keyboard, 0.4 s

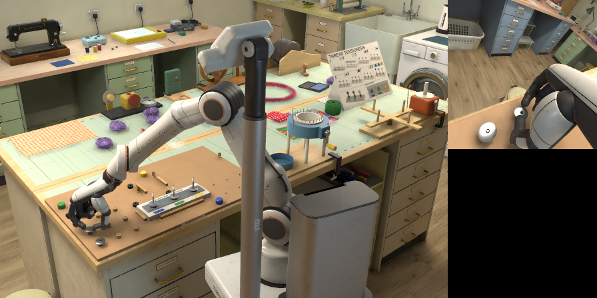R -442 1012 1419, -3 99 -12, -98 0 22, 11, tips 25 43 155, 25 87 157, 9 62 97, -14 58 87, -30 57 78. Base. Camera 1042, 0 45 89, 100 0 0

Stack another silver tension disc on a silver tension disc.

> d36 r43 w26 e1 x11 index 1 -1 0 middle 0 0 -6 ring 0 1 -5 little -1 2 -4
